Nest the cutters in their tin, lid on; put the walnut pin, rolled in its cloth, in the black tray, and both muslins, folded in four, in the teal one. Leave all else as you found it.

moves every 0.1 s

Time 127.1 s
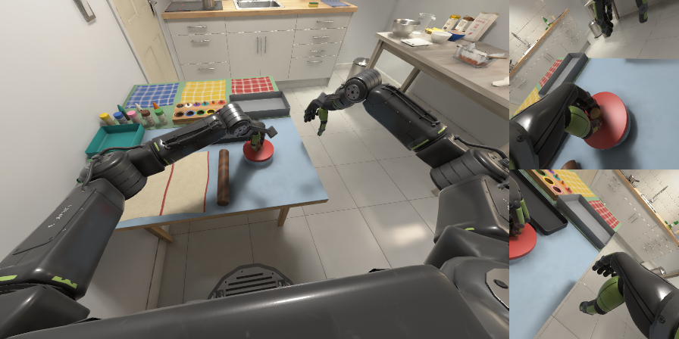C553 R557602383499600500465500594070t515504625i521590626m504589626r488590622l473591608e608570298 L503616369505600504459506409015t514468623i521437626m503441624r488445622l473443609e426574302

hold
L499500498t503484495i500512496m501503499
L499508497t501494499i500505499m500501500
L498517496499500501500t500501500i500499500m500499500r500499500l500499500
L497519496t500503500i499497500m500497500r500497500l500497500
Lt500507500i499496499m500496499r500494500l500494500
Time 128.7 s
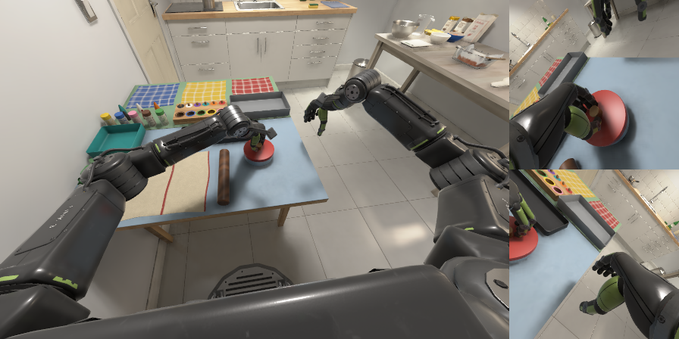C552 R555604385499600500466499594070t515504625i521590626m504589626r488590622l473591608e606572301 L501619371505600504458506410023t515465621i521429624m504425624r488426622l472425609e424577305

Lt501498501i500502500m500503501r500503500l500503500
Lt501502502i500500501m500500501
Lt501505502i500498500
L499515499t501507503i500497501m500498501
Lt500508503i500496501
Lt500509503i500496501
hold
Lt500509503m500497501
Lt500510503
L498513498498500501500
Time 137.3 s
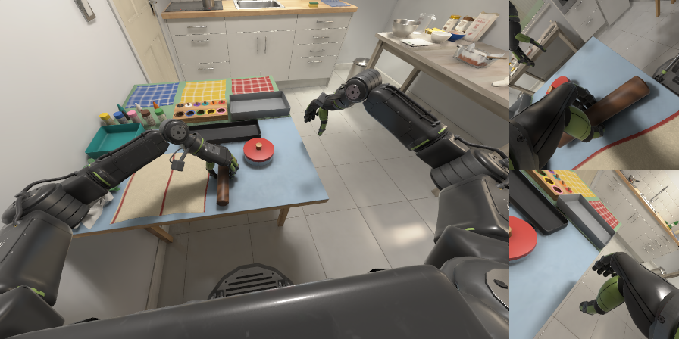C553 R557602383499600500465500594070t515504625i521590626m504589626r488590622l473591608e608570298 L471625340500600500400500491039t515481624i521428625m504427625r488426622l473426609e398580285

Lt500491500i500498500m500504500r500506500l500505500
Lt501495499i500501500m500499500r500502499l500503500
Lt502483496i500507498m500501499r500503499
Lt502475492i500515496m500506497r500505498
Lt502473492i500515496m500508498
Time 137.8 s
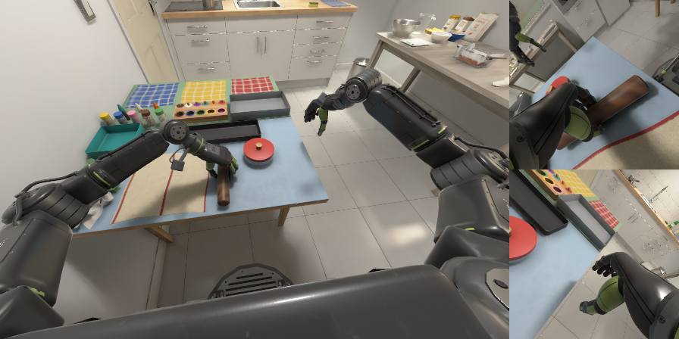C553 R557602383499600500465500594070t515504625i521590626m504589626r488590622l473591608e608570298 L471625340500600500400500491033t516478624i521430625m504430625r487431622l472432609e398580285

Lt502472492i499517496m500509498l500503500
Lt501472492r501504499
Ll500502500
Lt501471491
hold
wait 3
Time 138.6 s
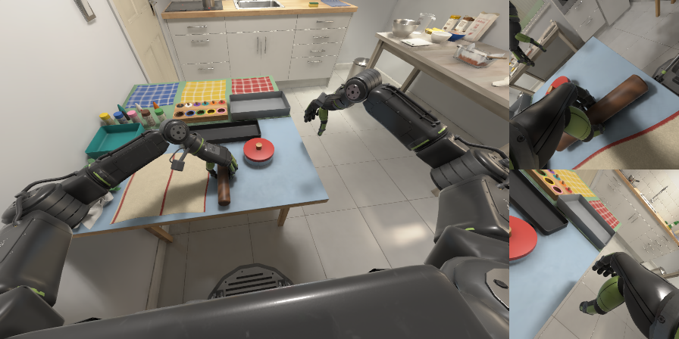C553 R557602383499600500465500594070t515504625i521590626m504589626r488590622l473591608e608570298 L471625340500600500400500491033t516478624i520431626m504431625r488431622l472434610e398580285

L499495499t500471491
L499489499
L500481499
L500475499e498486505
L499472499
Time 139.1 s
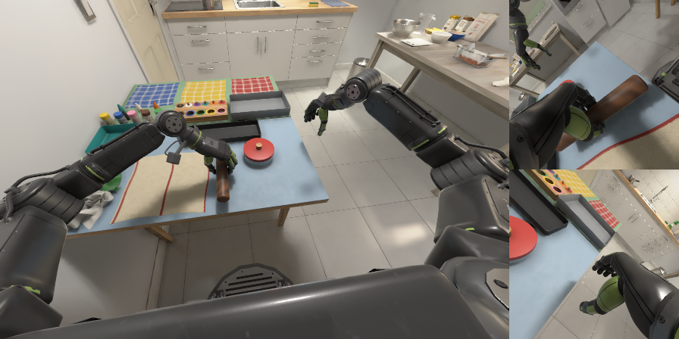C553 R557602383499600500465500594070t515504625i521590626m504589626r488590622l473591608e608570298 L471617340500600500400500491033t516478624i520431626m504431625r488431622l472434610e397577286

L499473499t499471491i500516495l501501499
L499479499
L499486499
hold
L500497499
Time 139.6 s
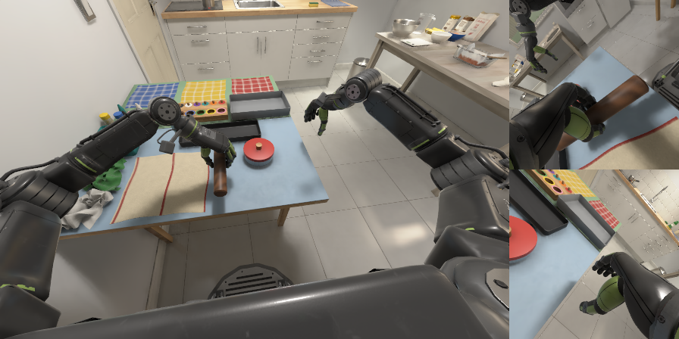C553 R557602383499600500465500594070t515504625i521590626m504589626r488590622l473591608e608570298 L471609340500600500400500491033t515478624i520431625m504431625r488431622l473434609e397573287

hold
hold
Lt498472491r500503499l500500501 B499500501
B494497511
B486493528
Ll501502499 B477489545
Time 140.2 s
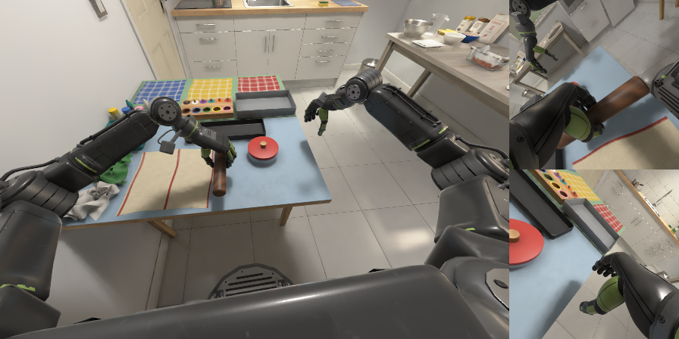C552 R554604383499600500464500593070t515504625i521590626m504589626r488590622l473591608e607572298 L469612340500600500400500490033t514479624i520431625m504431625r487430622l472433610e395575288

B472487553
B473487553
B478490543
Lt500471491i500515496l500501500 B487494525
hold
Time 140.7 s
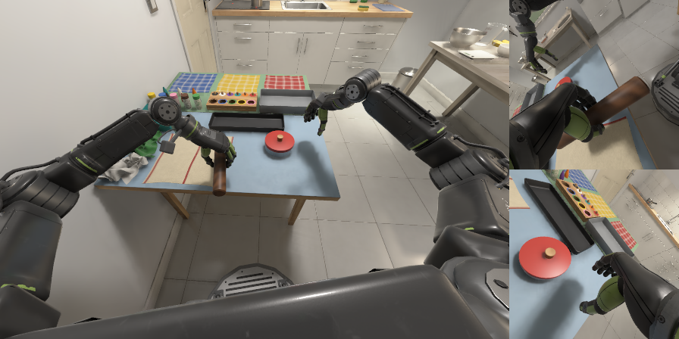C552 R558597386499600500466500594070t515504625i521590626m504589626r488590622l473591608e608565302 L472604344500600501400500492033t514479624i521431625m504431625r487430622l473433609e397568293

hold
hold
hold
hold
hold
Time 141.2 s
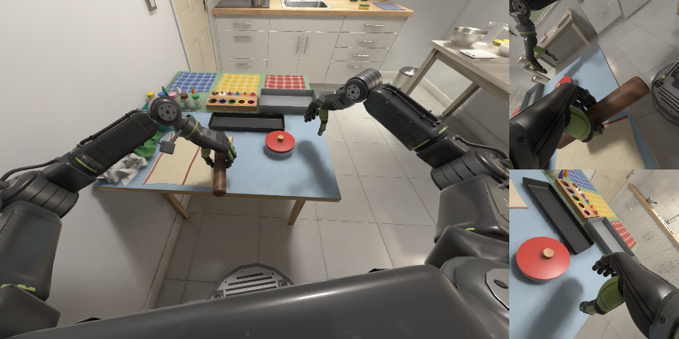C553 R554601381499600500465500594070t515504625i521590626m504589626r488590622l473591608e605569297 L468609338500600500400500491033t514479624i521431625m504431625r487430622l473433609e394572284

hold
hold
hold
hold
R498498497t500509500i500491500m500489500r500490500l500486501 L498498499500499500500
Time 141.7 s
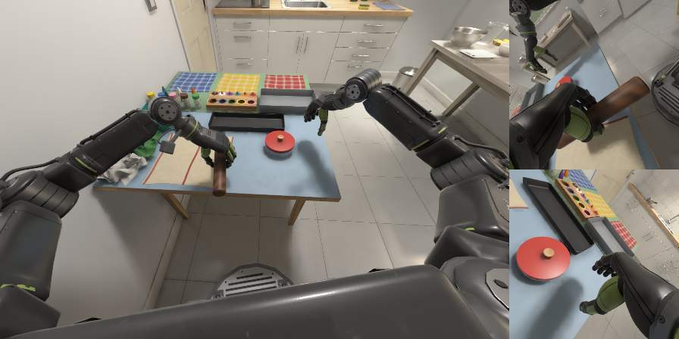C553 R554602381499600500465500594070t515504625i521589626m504589626r488590622l473591608e605570297 L468609338500600500400500490033t514479624i521431625m504431625r487430622l473433609e394572284

R496498496t500510500i500490500m500488500r500489500l500485501 L497498500500497500500t501471491m501508497r500503500l499501500
R493499495t500509500i500490500m500488500r500489500l500487500 L496499502500495500500
R491499493500501500500t500509500i500489500m500489500r500488500l500496500 L494499503500494500500
R488499491t500509500i500489500m500494500r500495500l500495500 L492499504500492500500r501504499l500502500
R485498489500501500500t500510499i500493499m500495499r500494499 L490499505500489500500
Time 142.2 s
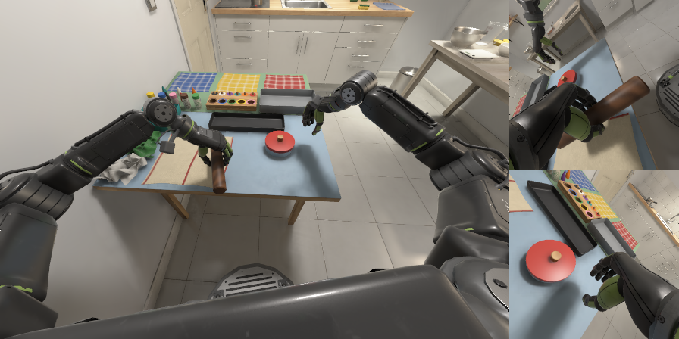C553 R549602378499600500466500594036t515520625i521571626m504571626r488573622l473573609e605570297 L465609340500600500402500479033t514479624i521431625m505431625r487430622l472433609e392572283

R482498487500501500500t500502499i500497499m500497499 L489499506501487500500
R481498486t500505499i500495499m500496499r500497500 L487500507501486500500
R480498485500501500500t500501500i500499500m499500500 L487500508500486500500
R480499485500502500500t500506499i500498500m499500500 L487499508500485500500
R480499485500502500500t500499500i500502500m500501500 L487499508500485500500
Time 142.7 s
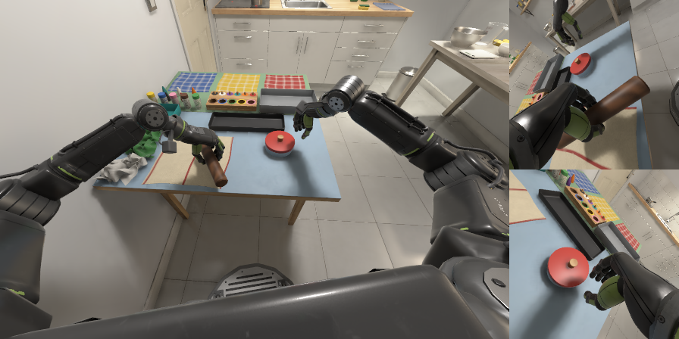C553 R539602370499600500468500595027t515526624i521568625m503569625r488570622l473572609e603571298 L458610345500600500412500453033t514479624i521431625m505431625r488430622l472433609e388572279

R480499485t500500501 L487500507500485500500
R480499485500501500500 L487500507500485500500
R480499485500502500500 L487499508500485500500
R480498485 L487499508500485500500
R480499485500501500500 L488500508501485500500
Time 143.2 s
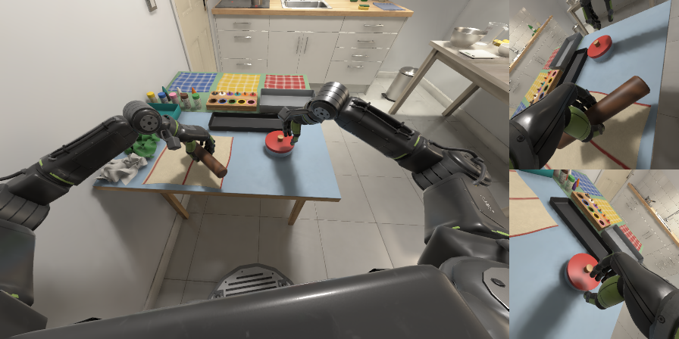C553 R529602363499600501471499596029t515525625i521569625m504569625r488570622l473572609e600573300 L452610349500600500427500432033t514479624i521431625m505431625r488430622l472433609e385572277

R480499485 L488500508501485501500
R481499485500502499500 L487499507500486501500
R480498485e488500509 L487499507500486500500e498496499
R480498485500501500500e488500509 L487500508500485500500e498496499
R480498486500501500500e487502508 L488499508500485500500t502471491r500504499l501502500
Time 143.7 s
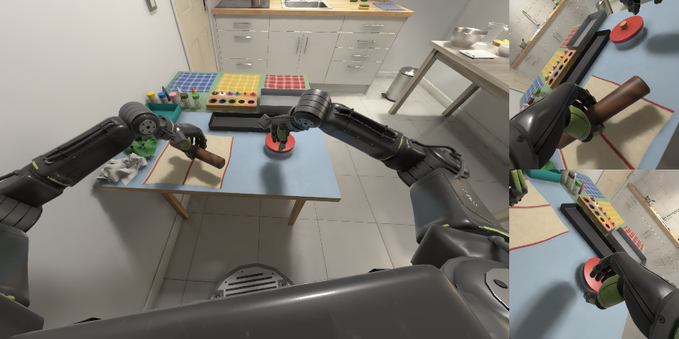C553 R517601355500600501473499596029t515525625i521569625m504569625r488570622l473572609e594574304 L444611354500600500451500413033t514479624i521431625m505431625r488430622l472433609e384570275

R481499485499501500500e486503508 L488499508500485500500
R481499485499502500500 L488499508501485501500
R480500485 L488500508500485501500
R480499485500501500500 L488499508500486500500
R481499486500501500500 L488499508500486500500
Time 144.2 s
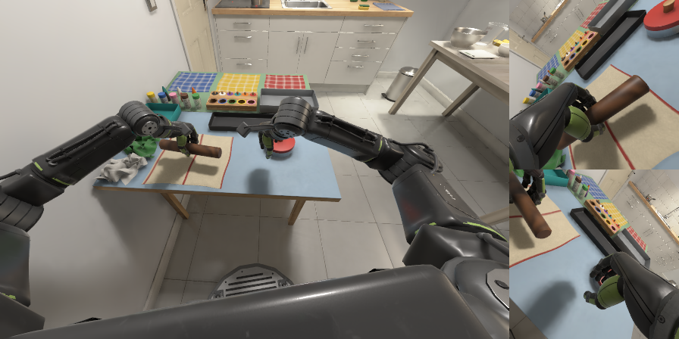C553 R507602348500600500476500597029t515525625i521569625m504569625r488570622l473572609e585576309 L438612359500600500475500403033t515479624i521431625m505431625r488431622l473434610e384570276

R481498486500502500500 L489502507500485500500
R481498485 L491505506500486500500
R483499487500501500500 L494511503500492500500
R486499489 L497515501
R489499490500501500500 L499516500
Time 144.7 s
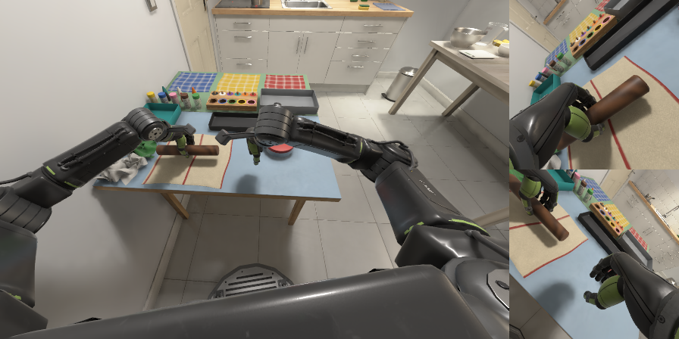C553 R497601341500600500478500598029t515525625i521569625m504569625r488570622l473572609e576578312 L433618362501600500493500400033t515479624i521431625m505431625r488431622l473434610e386573276

R491499492 L501514499
R494499494 L501510499
R496499496 L501505499
L501501499
hold
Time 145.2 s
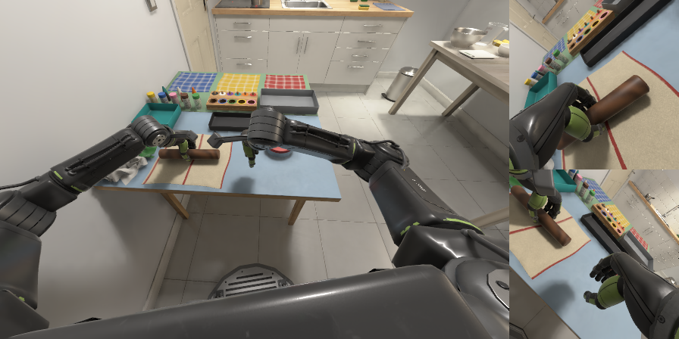C553 R494601339500600500479500598029t515525625i521569625m504569625r488570622l473572609e572579313 L433622361500600500493500400033t515479624i521431625m505431625r488431622l473434610e386575275

hold
R501499499
Lt500471491m500509497
R501499499 L501498499
R502499499
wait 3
L501498499
hold
L501499499
L501500499
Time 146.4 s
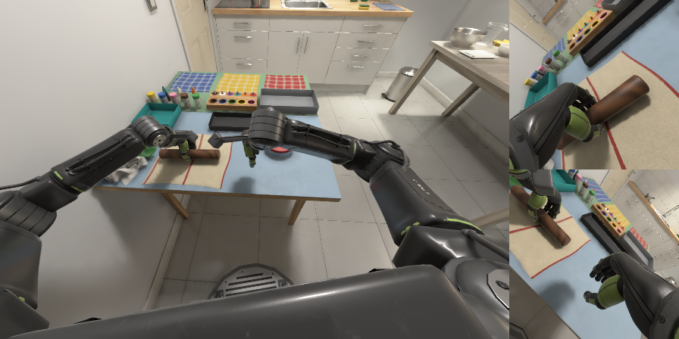C553 R494602339500600500479500598029t515525625i521569625m504569625r488570622l473572609e572579313 L434623361500600500493500400033t515479624i521431625m505431625r488431622l473434610e386576275

L501501500
L501502500
L501502499
L500501499
L500501499
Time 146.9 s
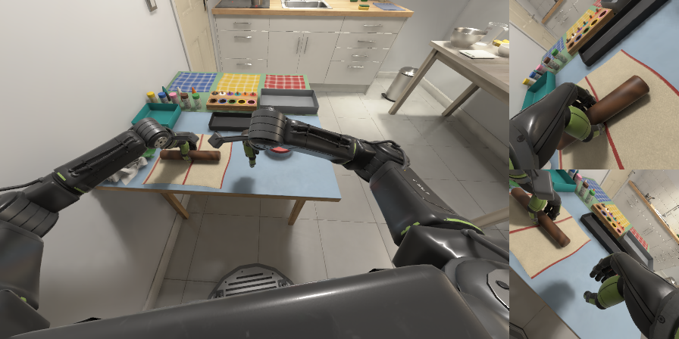C553 R494602339500600500479500598029t515525625i521569625m504569625r488570622l473572609e572579313 L434624362500600500493500400033t515479624i521431625m504431625r488431622l473434610e386576275

L500501499t499471491
L501501499
hold
L500498499
hold
hold
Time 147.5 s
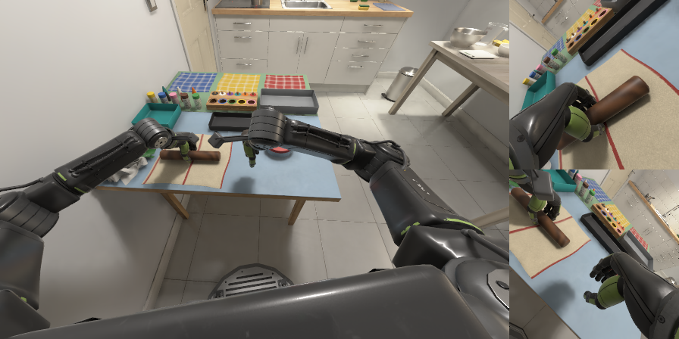C553 R494602339500600500479500598029t515525625i521569625m504569625r488570622l473572609e572579313 L433625362500600500493500400033t515479624i521431625m504431625r487431622l473434610e386576276

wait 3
L501499499t499482496i500509498m500505498r500502500
L501500499500499500500t500497500i500502500m500501500r500501500l500501500
Lt500502500i500498500m500498500r500498500l500498500
Lt500503500i500496500m500496500r500496500l500496500
Lt500506500i500492500m500492500r500491500l499490500
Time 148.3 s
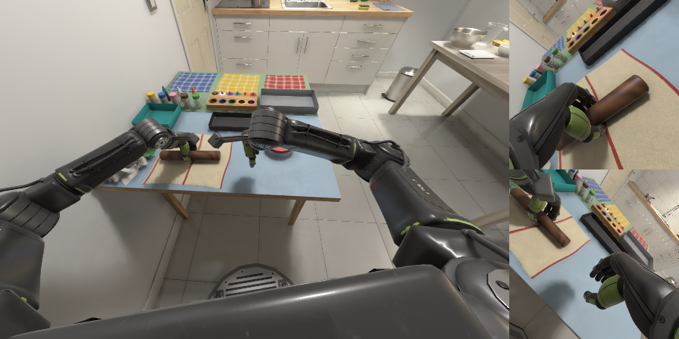C553 R494601339500600500479500598029t515525625i521569625m504569625r488570622l473572609e572579313 L434625362500600500494500400038t515481625i521428626m504429625r487429622l473432610e387577276

Lt500510500i500488500m500488500r500488500l500482500
Lt500507500i500491500m500491500l500486500
Lt500503500
hold
hold
L500494499
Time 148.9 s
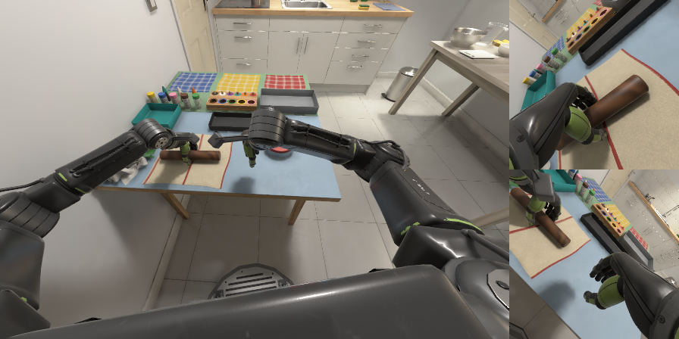C553 R494601339500600500479500598029t515525625i521569625m504569625r488570622l473572609e572579313 L434625362500600500494500400057t515489625i521418626m504418625r487417622l472416610e387577275

L500490499
L501484499
L501479499
L501476499
L501477499
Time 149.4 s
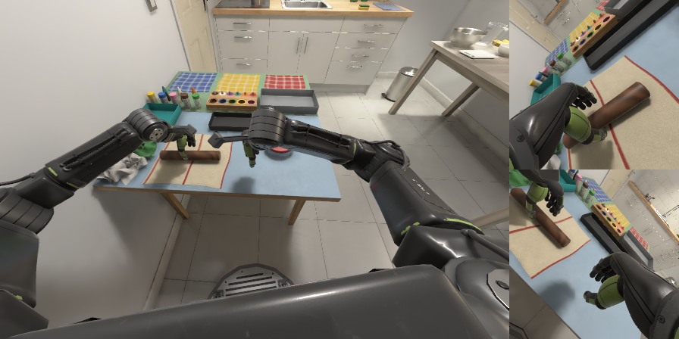C553 R494601339500600500479500598029t515525625i521569625m504569625r488570622l473572609e572579313 L434616361500600500494500400057t515489625i521418626m504418625r487417622l472416610e386573276

L501483499
L500488499
L500493499
hold
hold
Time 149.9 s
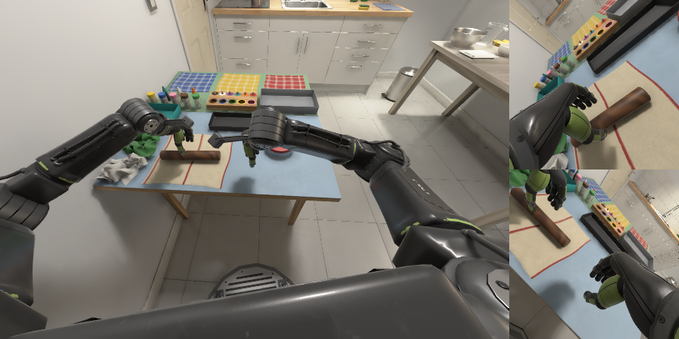C553 R494602339500600500479500598029t515525625i521569625m504569625r488570622l473572609e572579313 L434611361500600500494500400057t515489625i521418626m504418625r487417622l472416610e385571277

R499499499t500501499i500502500m500501500r500499500l500499500 L499499499t500493500i500506500m500506500r500506500l500504500
R496500499i500499500m500499500 L498499497501501501500t500487500i500512500m500512500r500512500l500510500
R492500499 L495499495t500487500i500512500m500512500r500512500l500510499
R489501499 L492499493500501500500t500496500i500502500m500501500r500506500
R485501498500501500500 L490499491500502500500t501488497i500506498m500503499r500504500l500505500
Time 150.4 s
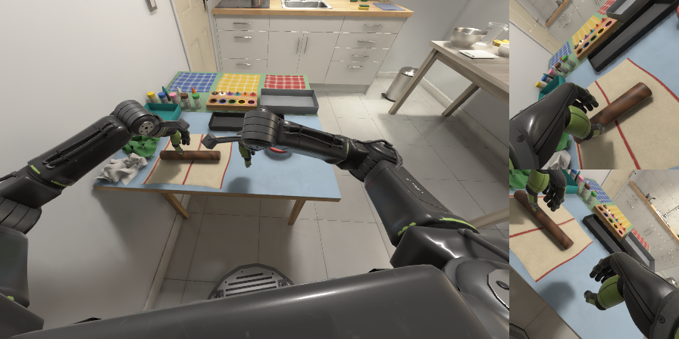C553 R490602338500600499479501598027t515526624i521568625m504568625r488569622l473571609e569579314 L431611359500600500492500400035t515477625i521428626m504427625r487429622l473426609e383571274

R482502498 L488499490500503500500t500497499i500504499m500502500
R478503498 L485498488500503500500t501487497i500509498m500506499
R476503498500501500500 L483498486500503500500t499503501i500500501m500502500
R475503498 L483499485500503500500t500494499i500502500m500502500
R475503498501501500500e477493504 L483499485500503500500t499507502i500497502m500499501
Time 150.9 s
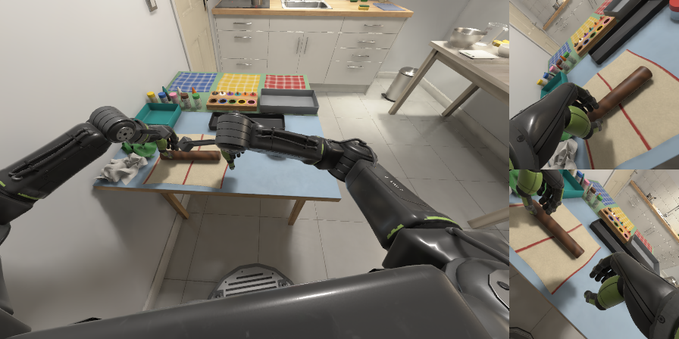C553 R477604338501600499481501598027t515526624i521568625m504568625r488569622l473571609e556580316 L422611352500600500486500401021t515469623i521434625m504432625r487431622l473429609e377570266

R475503498e480486506 L483498486500503500500i500498500
R475503499500501501500e478489504 L483497486500503500500i500498500
R475504499500502501500 L483499486499503500500i500499500
R475503498 L483499486500503500500
R477504498500501500500 L484499486500503500500
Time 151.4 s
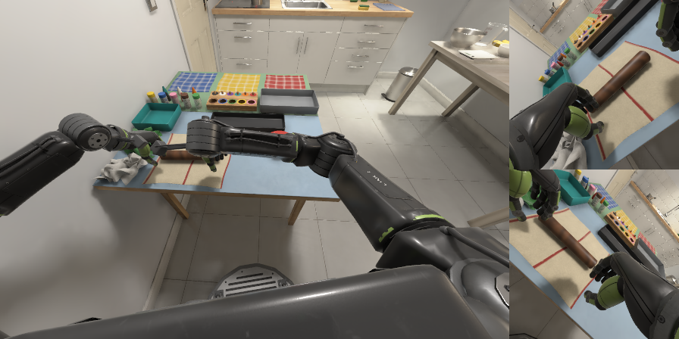C553 R465609340500600500483501599027t515526624i521568625m504568625r488569622l473571609e546578319 L414613347500600500480500402029t515475625i521431625m504431626r487431622l473429609e374570258

R479507498 L485500487500503500500
R484511499 L488505490
R490515499 L492510493500501500500
R496517499 L497513496e498499495
R499517499 L500513498
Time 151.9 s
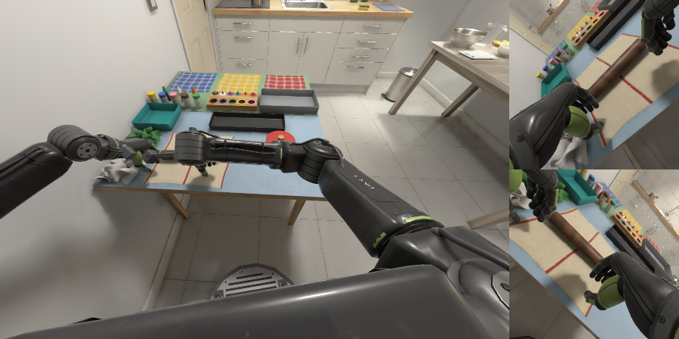C553 R459617340501600499484501599027t515526624i521568625m504568625r488569622l473571609e539581317 L409618344500600500478500402029t515475625i521431626m504431626r487431622l473429609e371569252

R501515499 L500512499500500500500
R501512499 L500510499
R501508499 L501507499
R501505499 L501504499
hold
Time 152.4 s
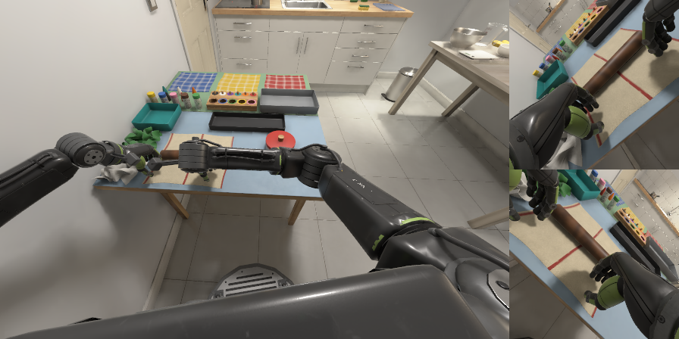C553 R458622340501600499484501599027t515526624i521568625m504568625r488569622l473571609e539584316 L409622343500600500478500403029t515475625i521431626m504431626r487431622l473429609e371570251

hold
hold
hold
R501503500 L502503498
R501507500 L502508497
R501509500 L501510497
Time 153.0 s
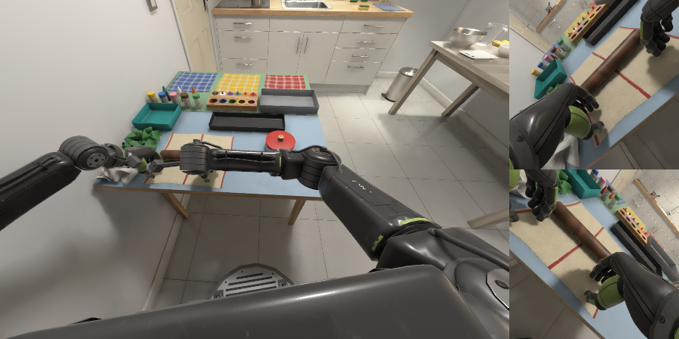C553 R458625340501600500484501599027t515526624i521568625m504568625r488569622l473571609e539585315 L409625343500600500478500403029t515475625i521431626m504431626r487431622l473429609e371570251

R501508499 L500509498
R501504499
L501500499
hold
R501499499
L501499499
R501500499 L501500499
R501501499 L501501499
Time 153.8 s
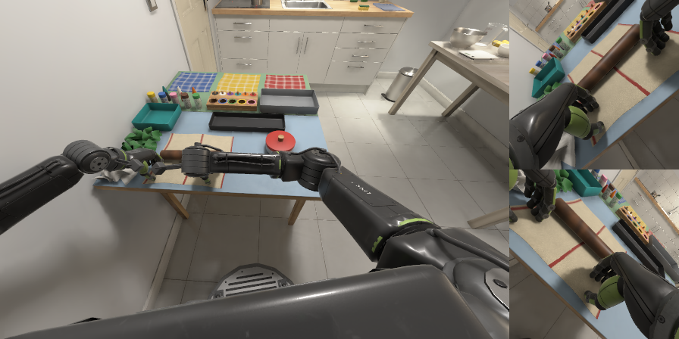C553 R458627340501600500484501599027t515526624i521568625m504568625r488569622l473571609e539586315 L409627343500600500478500403029t515475625i521431626m504431626r487431622l473429609e371571251

R501502499 L501502499
R501502500 L501502499
R501502500t500502500r500495500l500495500 L501502499
R501503499t501507499i500498500m500499500 L501503499t501500500
Rt501512497i500495499m500498499
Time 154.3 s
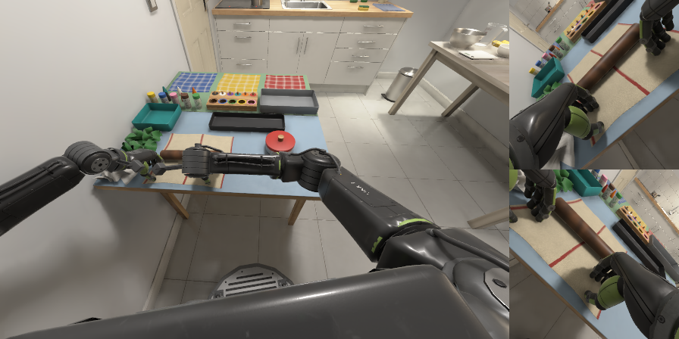C553 R456625338500600500484500599026t515527624i521568625m504568625r488565622l473567609e537585313 L406626340500600501478501402029t514475625i521432626m504431626r487431622l473429609e369569249

R501502499m500497499
Rt500506499m500498500r500499500l500499500 Lm499500500
R501502499t500499501i500499501r500499500l500499500
Rt499496502i500500501r500498500l500498500
Rr500498500l500498500
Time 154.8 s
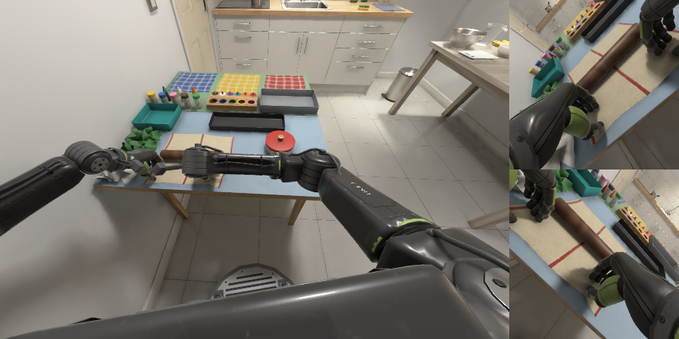C553 R456625338500600500484500599014t516535623i521564625m504565624r488563622l473565609e537585313 L406626341500600500478500402029t514475625i521432625m503432625r487431622l473429609e369569249

Rt500497501m500499500r500497500l500497500
Rm500499501
Rt500500501i500499500 Lt501494500i500505500m501506500r500506500l500505500
Rt501511497i500494499m500496499 L501502499
Rt502523491i500487496m500493498r500499500l500499500 Li500506500r500506499l500505500
Rt503529486i500483494m500490496r500498500l500498500 Lt500494500i500506500m500506500r500506499l500506500
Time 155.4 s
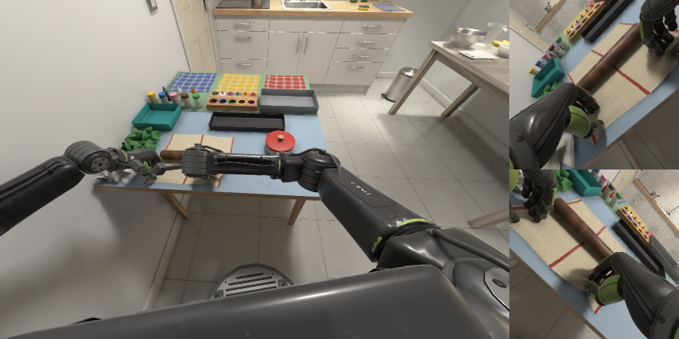C553 R456625338500600500484500599002t516543621i521560624m504561624r488560622l473562609e537585313 L406626341500600500478500402020t515471625i521436626m504437625r487437622l473434610e369569249

Rt502521490 Li500506500m500505500r500506500l500506500
Ri499486495m500495498r500498500l500498500 Lt500494500i500507500m500505500l500506500
Rm501495499r500498500l500498500 Lt500494500i500507500m500506500r500505500l500506500
Ri499485495m501494499r500498500l500498500 Lt500493499i500508499r500506500l500506500
Rt503517491i499484494m501493498r500497500l500498500 Lt500493500i500508499m500506500l500506500
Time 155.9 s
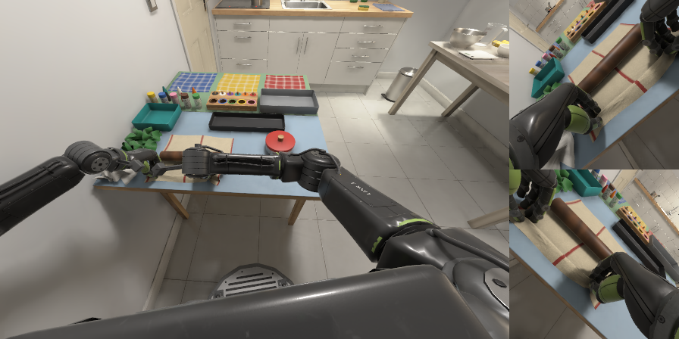C553 R456625338500600500484500599000t515548619i521559624m504557623r488557622l473559609e537585313 L407626341500600501478501402004t515464625i521444626m504445626r487446622l473444610e369570249

R502502499i499483494l500498500 Lt500494500i500508499m500506500r500505500l500506500
Rt503518490m500493497l500498500 Lt500494500i500507499m500506500r500506500l500506499
Rr500499500 Lt500493499i500504498m500503499
Rt503519490i499483493m500492497r500499500l500499500 Lt502483494i499510496m500505497
Rl500499500 Lt503470486i498516493m501508495
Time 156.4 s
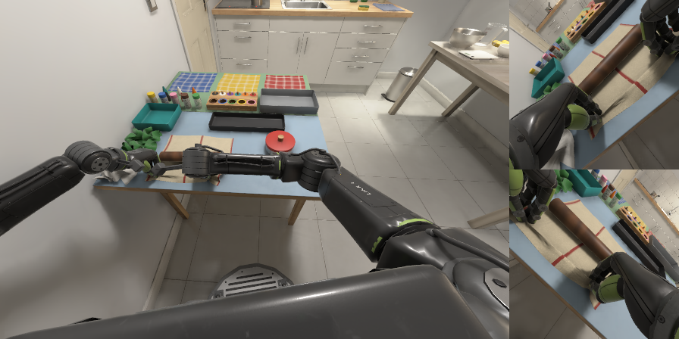C553 R456625338500600500483500599000t515548619i521559625m504556624r488554622l472556609e537585313 L407625341500600501478501402000t515461626i522449626m504449626r487453622l473451609e369569249

Ri499482493r500499500 Lt505461479i497522490m501511493
Rt504520490r500499500l500499500 L500502499m501511494
hold
Rm501492497r500499500l500499500 Lt505463480
Rt503520489i499481493
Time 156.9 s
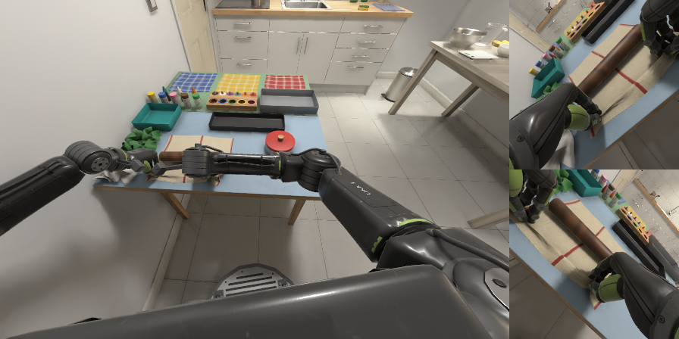C553 R456625338500600500484500599000t516548620i521559625m504556625r488553622l472555609e537585313 L407625341500600501478501402000t515460625i521449626m506449626r487453622l473451609e369569249

Rr500499500
Rm500491496l500499500 L500503498
R501502498t503521488r500499500
Rm500491496
Rr500499500l500499500
Ri496482492
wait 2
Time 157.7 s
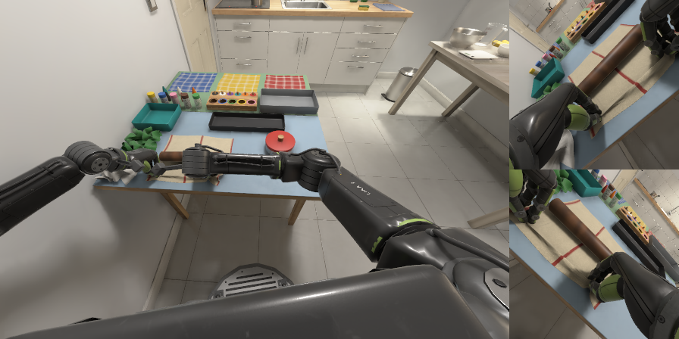C553 R456625338500600500483500599000t515549620i522557625m504555625r488552622l472553609e537585313 L407625341500600501478501402000t516459625i521449626m506449626r487453622l473451609e369570248

hold
L500502498
hold
R502503499
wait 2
R502502500 L499502499
R502500500 L499500499
R502498500500501500500 L500498499
R502495501 L500495500
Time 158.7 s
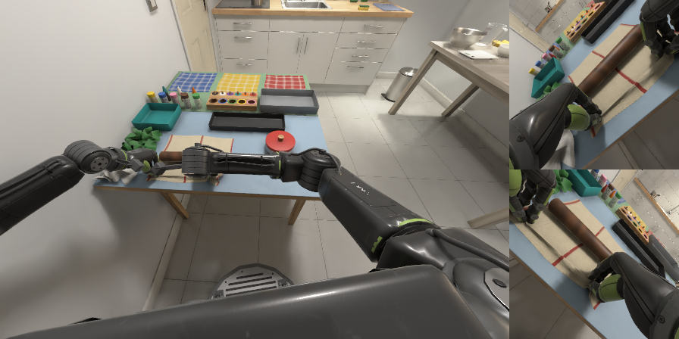C553 R458627340500600500484500599000t515549620i521557625m504555625r488551622l472553609e539587315 L409627343500600500478500403000t516459625i521449626m506449626r487453622l473451609e371571251

R502492502 L500492501
R502489502 L500489501499500500500
R502488503 L500488502
R502487504 L500487504
R502488506 L500487505
